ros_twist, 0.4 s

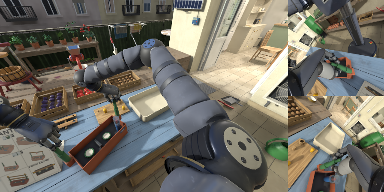R 570 -278 241, 0 0 -100, -21 -98 0, 16, tips 15 32 124, 24 63 125, 6 61 125, -10 41 66, -22 39 60. L 521 53 242, -1 0 -100, 84 54 -1, 17, tips 15 -32 124, 24 -63 126, 6 -63 125, -10 -40 66, -21 -39 59. Base. Head -46 40. Camera 109 -60 682, 53 -55 -65, -72 -69 0

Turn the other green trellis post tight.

right_twist: {linear: {x: 0.000, y: 0.000, z: 0.000}, angular: {x: 0.00, y: 0.00, z: 0.00}}
right_gripper: {position: 0.000}
right_thumb: {thumb_x: -0.001, thumb_y: 0.018, thumb_z: -0.005}
right_index: {index_x: -0.002, index_y: -0.009, index_z: -0.001}
right_middle: {middle_x: 0.000, middle_y: -0.008, middle_z: -0.001}
right_ring: {ring_x: 0.000, ring_y: 0.000, ring_z: 0.000}
right_little: {little_x: 0.000, little_y: 0.000, little_z: 0.000}
left_twist: {linear: {x: 0.000, y: 0.000, z: 0.000}, angular: {x: 0.00, y: 0.00, z: 0.00}}
left_gripper: {position: 0.011}
left_thumb: {thumb_x: 0.001, thumb_y: -0.017, thumb_z: 0.000}
left_index: {index_x: 0.001, index_y: -0.008, index_z: 0.001}
left_middle: {middle_x: 0.000, middle_y: -0.004, middle_z: 0.000}
left_ring: {ring_x: 0.000, ring_y: 0.000, ring_z: 0.000}
left_little: {little_x: 0.000, little_y: 0.000, little_z: 0.000}
cmd_vel: {linear: {x: 0.000, y: 0.000}, angular: {z: 0.000}}
head: {pan: 0.00, tilt: 0.00}
